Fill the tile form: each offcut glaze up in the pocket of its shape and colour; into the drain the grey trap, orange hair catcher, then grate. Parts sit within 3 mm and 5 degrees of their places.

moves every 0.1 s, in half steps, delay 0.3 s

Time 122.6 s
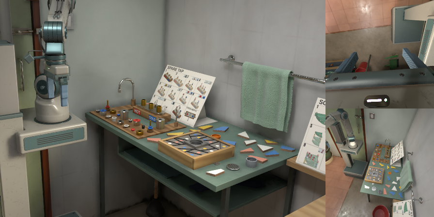C517 R416598572500600501441500581110e402516655

hold
B504500501
B516500502
B531500504
B545500507
B554501509
B558501509
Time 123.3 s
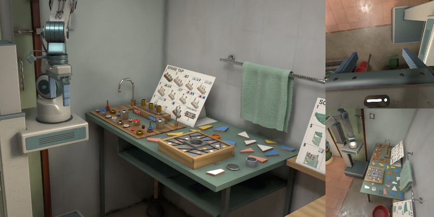C517 R419598574501600501441500581110e404516657

B558500508
B554500506
B545500506
B532500505
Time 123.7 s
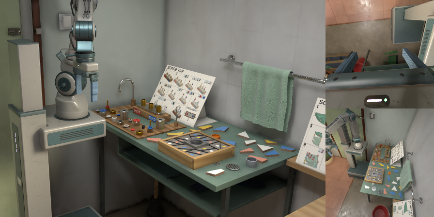C517 R440598589500600501439500579110e422516670

B516500502
hold
hold
hold
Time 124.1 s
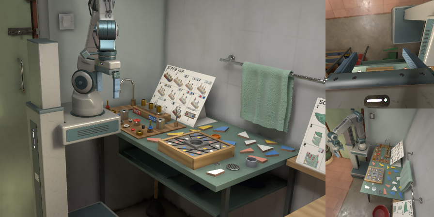C517 R456598601500600500438500578110e438516683

hold
hold
hold
R508510518500496500469
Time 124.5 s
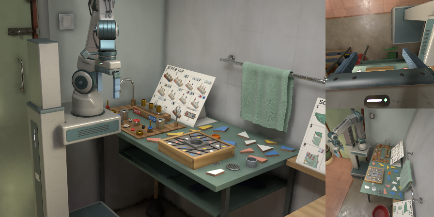C517 R455598601500600501438500578110e438516683

R517524537500490500500
R527538562500482500500
R535548578500478500500
R541558591500474500500
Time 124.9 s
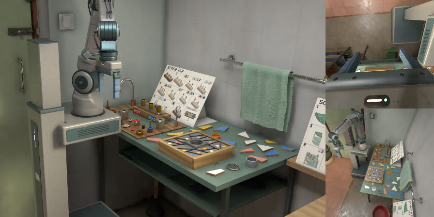C517 R457600604500600501435500576079e436515685

R544564600500472500500
R547568603500472500500
R547568603500472500500
R546570601500472500500
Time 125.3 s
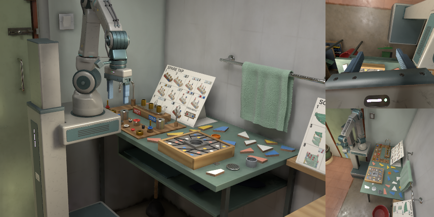C517 R464611620500600500424500565079e428514689

R546570601501472499500
R544572600501474499500
R544574600500474500500
R543576598500472500500
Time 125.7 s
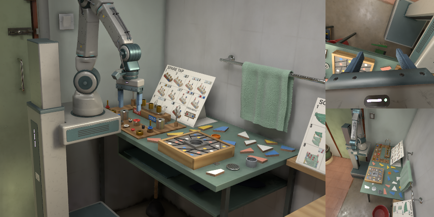C517 R473625642500600500412500548079e424513691

R544576597501472499500
R543576596501474499500
R543578596500474500500
R543580596500474500500
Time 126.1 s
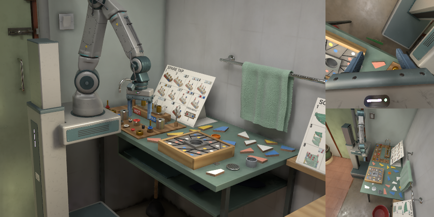C517 R482642663500600500404500529079e435514695

R544578591501474499500
R538570580501478499500
R530558565501482499500
R520544540501488499500
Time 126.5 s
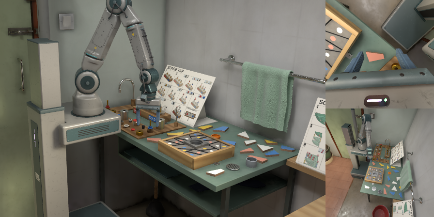C517 R491658684499600499401499510079e454520702

R512530519
R505516507
hold
hold
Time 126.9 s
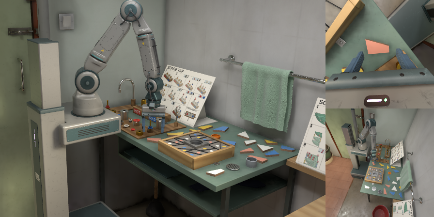C517 R496671696500600500400500499079e469529706

hold
R501514499500498500500
R504526496
R504532493
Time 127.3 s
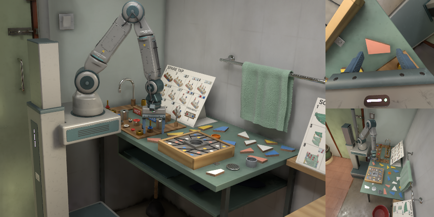C517 R497671696500600500400500499079e470529705

R503532494
R501528499
R503522500
R500512500
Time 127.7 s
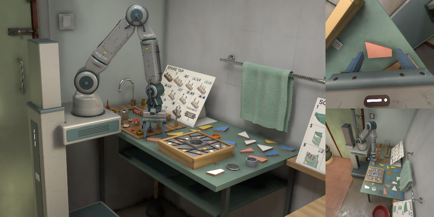C517 R497677695500600500400500498079e475532703

R499506501500500500497
hold
hold
R500498497500500500497
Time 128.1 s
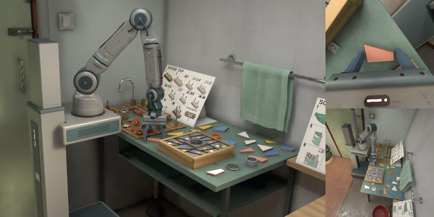C517 R497681695500600500400500498079e479536700

hold
R500500500500500500497
hold
R500500500500500500497
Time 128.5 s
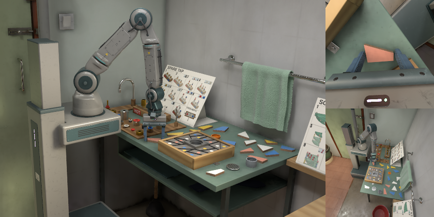C517 R497681695500600500400500498073e479536700

hold
R500500500500500500497
hold
R500500500500500500497
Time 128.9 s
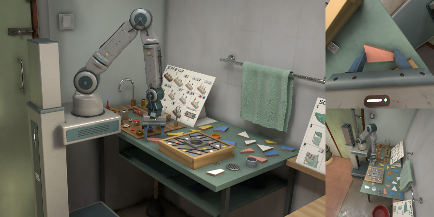C517 R497681695500600500400500498067e479536700

R500498500
R500486500
R503472500500502500500
R518460495500520500500e469478534
R539450484500542500500e470480545
R560436479500564500500
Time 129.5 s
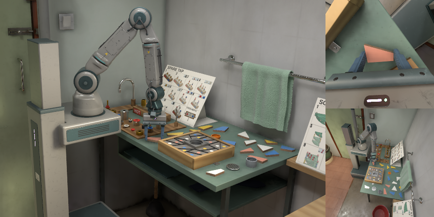C517 R498679695500600500400500498066e478535701

R572428474500578500500
R579444472500586500500
R582468469500590500500
R583486468499594499500
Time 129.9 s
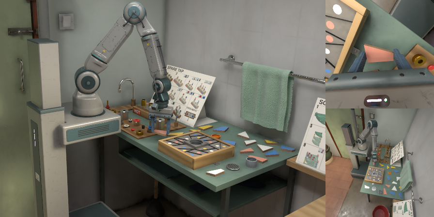C517 R507667691500600500406500533066e472531709

R585492469499594499500
R584496471499592499500e551556533
R585498469501592499500e554562527
R585500469501594499500
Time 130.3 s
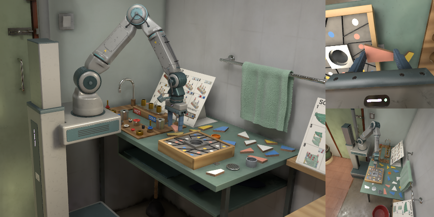C517 R524660685500600500447500585066e475535717

R583502468500594497500
R585506469499594499500
R582508469499590499500
R571508473499580499500
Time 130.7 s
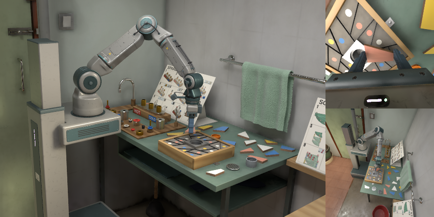C517 R543660679500600500512500599066e486548723

R557508479501566499500e535556491
R538514485501544499500
R521520492500524497500
R508514497
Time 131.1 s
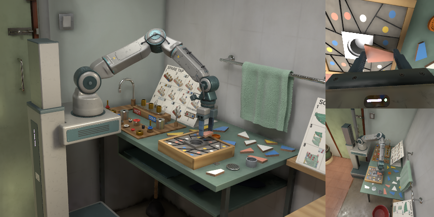C517 R560661673499600500572501570066e499565722

hold
hold
hold
hold
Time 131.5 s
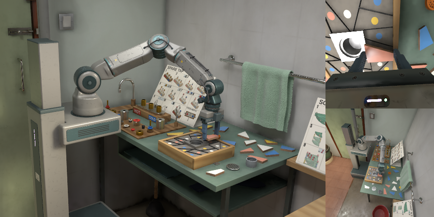C517 R563664672500600500579500562066e501569721

R499506504
R497514506
R499514504
R500508500
R501504499
R500504500
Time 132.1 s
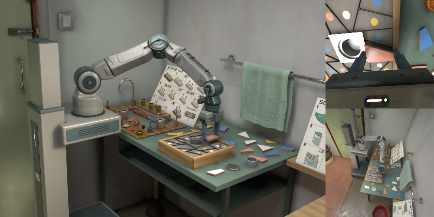C517 R563666673500600500579500562066e501570722

hold
hold
hold
R500500500500500500506
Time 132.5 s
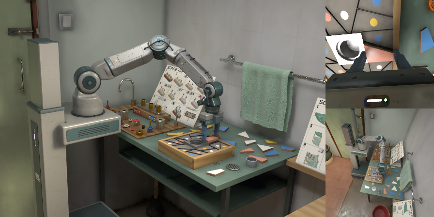C517 R563667673500600500579500562066e501570722

hold
hold
hold
R500494500
R499482499
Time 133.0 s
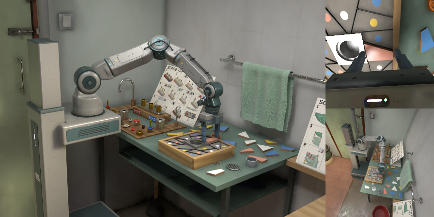C517 R563667673500600500579500562072e501570722

R498476517
R492482550
R489488587500498500482
R484490615e462484574
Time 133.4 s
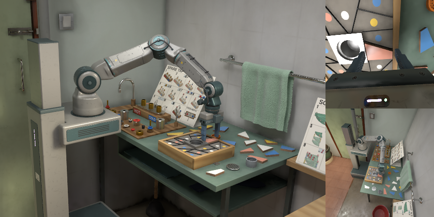C517 R563666673500600500579500562072e501569722

R482492627499496501500e456488581
R481498631e454490577
R482510630500498500500e458496570
R482528624e465510565
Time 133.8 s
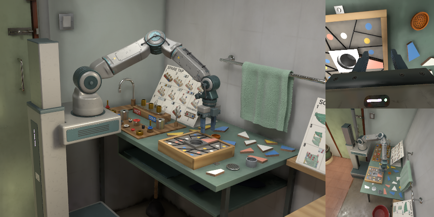C517 R561663689501600500578499563054e495565732

R484542610501498501500e474522555
R487548588e482526543
R492544560
R496536534
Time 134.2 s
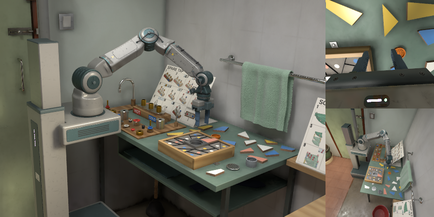C517 R556665716500600499577500564054e486565748

R499524516
hold
R500500500
hold
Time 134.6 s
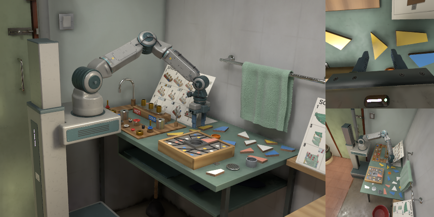C517 R554675731499600500576501564054e484571755

hold
R499512501500498500500
R497524500
R497524500
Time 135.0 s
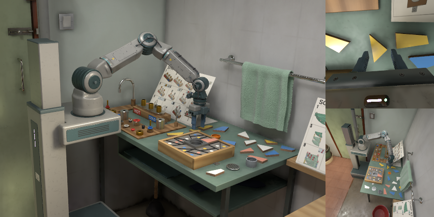C517 R554675731500600500576500564054e484571755

R499516501
R499508501
R500504500500500500496
hold
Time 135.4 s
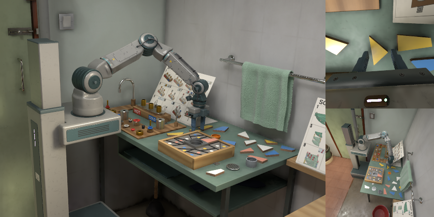C517 R554679731500600500576500565054e485572755

R500500500500500500496
R501500499
R501500499500500500496
hold
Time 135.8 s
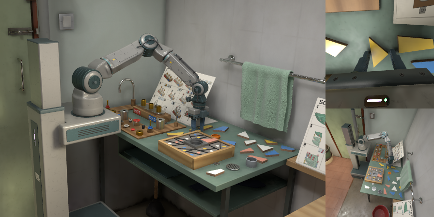C517 R553680731499600500576500565046e485573755

R500500500500500500496
hold
R500498500
R500486500
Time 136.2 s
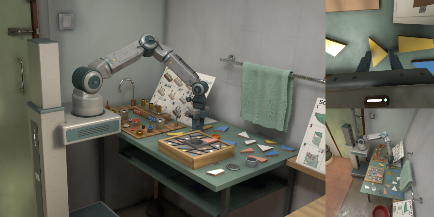C517 R554680731499600500576500565042e485573755

R501472496501500499496
R507462477501506499500
R515458451500516500500
R525448428499524501500e516490471
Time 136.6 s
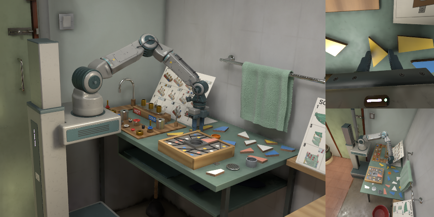C517 R554678731500600500576500565040e484571754

R530440414500528500500e522490464
R532444405500530500500
R533454398500532500500
R536472392500534500500
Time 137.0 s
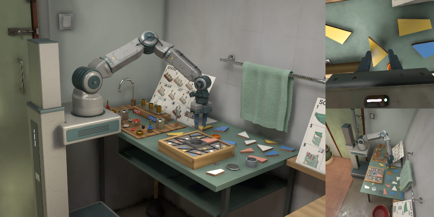C517 R558668720500600500584500555040e487568748

R539486389500536500500
R537496388500536500500e545534433
R537500388499534499500e543540431
R539506389499534499500
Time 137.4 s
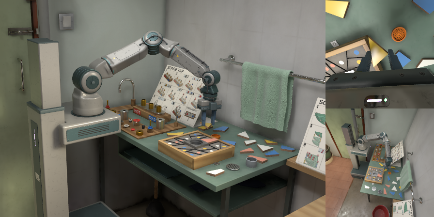C517 R564660701500600500593500536040e493568739

R537508391500534500500
R531510404501532499500
R525512422500526497500
R516516453499516499500
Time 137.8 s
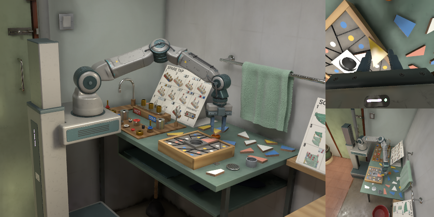C517 R573660677500600500599501511040e503576723

R510518477
R505512494500502500500
hold
hold
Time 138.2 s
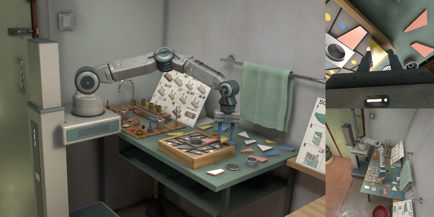C517 R578663660500600500600500492040e508584708

hold
R501504499
R501510499500498500500
R500514500
R500514500
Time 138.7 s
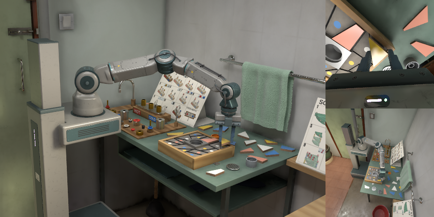C517 R579664660500600500600500491040e509585707

R500514500
R500512500
hold
hold
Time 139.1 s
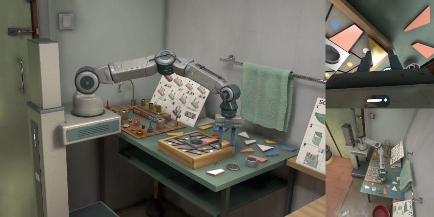C517 R579667659500600500600500492040e509587706

hold
R500500500500498500510
R500500500500498500506
hold
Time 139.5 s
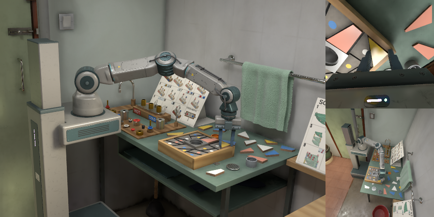C517 R579669659500600500600500492040e510587706

hold
R500494500
R500482500
R489476512500490500500e492480520
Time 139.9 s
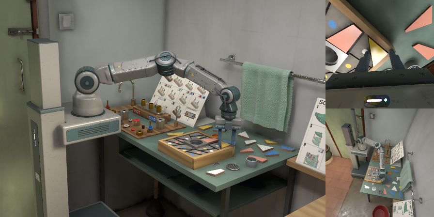C517 R579669659500600500600500493046e510587706

R468478533500470500500e484464550
R445482558500448500500
R427484577500430500500
R419486586500420500500
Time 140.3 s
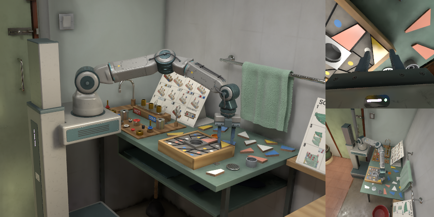C517 R576665662500600500600500503046e508583711

R415490588499418501500e441422574
R415494588499418501500e439428564
R415498588500416503500e436430553
R415500588500416503500
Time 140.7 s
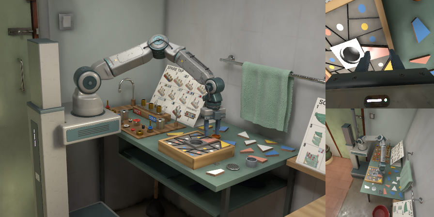C517 R562662677501600500588499548046e500570724

R415504588499418501500
R418514587499418501500
R419530583500420503500
R427542574500428503500e467476513
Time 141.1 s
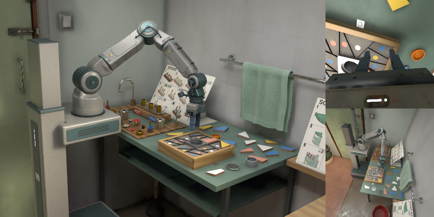C517 R542662698501600500537500593046e483551736

R439544564500440500500e479490514
R458540546500458500500
R476534524500476500500
R489524509501490501500
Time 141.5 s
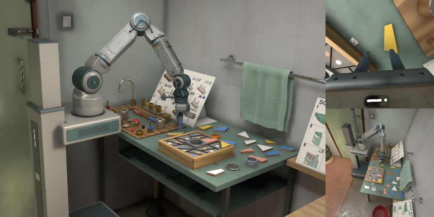C517 R527669712500600500490500600046e476545738

R497510503
hold
hold
R501512499
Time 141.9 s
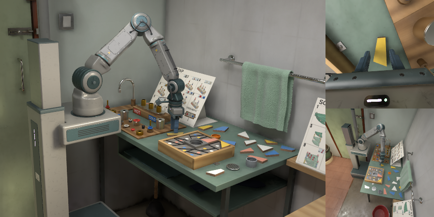C517 R522675717500600500474500597046e476546739

R500526500
R500526500
R500518500
hold
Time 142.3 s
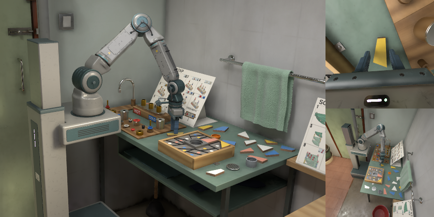C517 R522677717500600500474500597046e477546739

R500504500500500500496
hold
R500500500500500500496
hold
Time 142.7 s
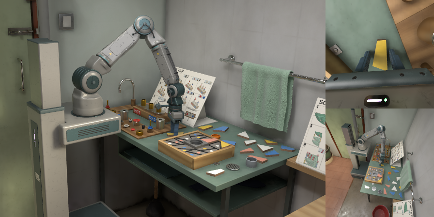C517 R523680717500600500474500597045e480549739

R500500500500500500496
hold
R500500500500500500496
hold
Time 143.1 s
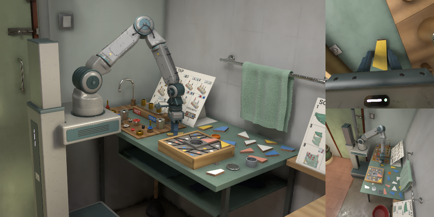C517 R523680717500600500474500597034e480549739

R500498500500500500496
hold
R500498500500500500496
R500486500
R501474499500504500500
R509464490500526500500
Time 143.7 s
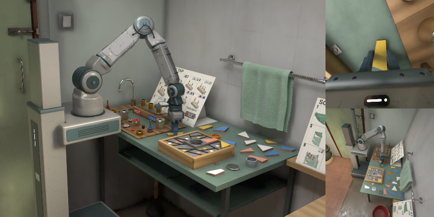C517 R522680717500600500474500597032e480549739

R519460479500550500500
R527452470500574500500
R532444464500590500500e488506525
R535448462499598499500e496516526
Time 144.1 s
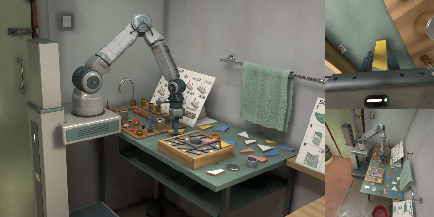C517 R524675715500600500487500599032e477547739

R536460463499600499500e505522521
R536476460500600500500e519530515
R536488460501600499500e527540511
R536496460500600497500
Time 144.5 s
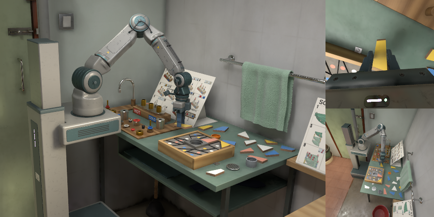C517 R531664708500600500550500586032e475548744

R535498462499600499500
R536500460500600500500
R536502460501600499500
R536504460500600497500e535548497
